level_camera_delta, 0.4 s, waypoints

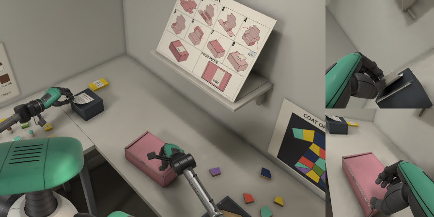R 1 1045 835, -33 93 17, 8 -15 99, 30, tips 15 25 124, 21 69 125, 4 69 125, -13 70 122, -28 72 109. L -414 1058 1206, 55 64 54, -46 77 -44, 0, tips 15 -44 123, 21 -54 124, 4 -54 125, -12 -49 120, -28 -53 109. Base. Camera 1972, 0 68 74, 100 0 0

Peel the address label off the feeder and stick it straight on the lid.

R500500500t500500500i500500500l500500500 L513436495500500500500t502486494i500509496m501506497r499499501l500500500 B500500500
